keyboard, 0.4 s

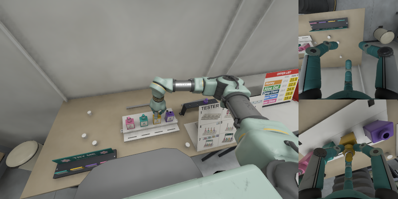R 50 563 386, 1 100 2, 73 1 -69, 24, tips 0 -19 146, 19 11 146, -16 10 146. L -513 295 129, 0 100 -1, -80 0 -60, 58, tips 0 37 147, 32 -18 146, -33 -18 147. Base. Head -12 48. Camera 1518, 0 74 67, 100 0 0

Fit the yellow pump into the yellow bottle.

R> d1 w1 e44 x15 index -1 1 0
